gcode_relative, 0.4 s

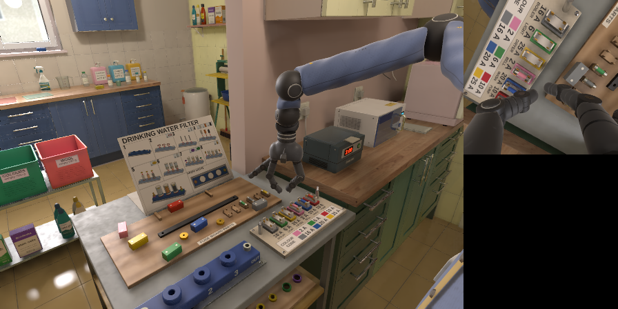R 695 -326 83, -1 0 -100, 83 56 -1, 65, tips 0 -16 175, 15 15 178, -15 129 153. Base. Camera 107 310 596, 75 -52 -41, -59 -81 -4

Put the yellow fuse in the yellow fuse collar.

G91 G1 X77.7 Y-1.1 Z-3.6 A-0.1 B-0.1 C21.9 S65.1
